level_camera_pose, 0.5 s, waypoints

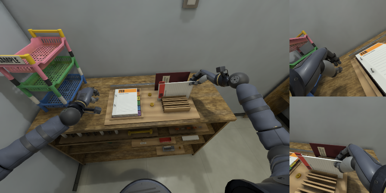R 268 458 514, -65 75 12, 2 -13 99, 0, tips 15 40 124, 19 54 125, 3 54 126, -12 55 121, -28 51 110. L -274 505 448, 7 82 56, 6 56 -83, 8, tips 15 -35 124, 21 -58 126, 4 -58 125, -12 -59 122, -28 -61 109. Base. Head -8 48. Camera 612, 0 75 66, 100 0 0
R567614379435575512502487599000t500500500i500500500m500500500r500500500l500500500 L431626362507582556506556417008t500500500i500500500m500500500r500500500l500500500 B500500500 E500500

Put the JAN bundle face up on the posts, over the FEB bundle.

R542571376474596514497484599000t504530485i501483492m501489495r501495498 Li500501499r500499500 E500499
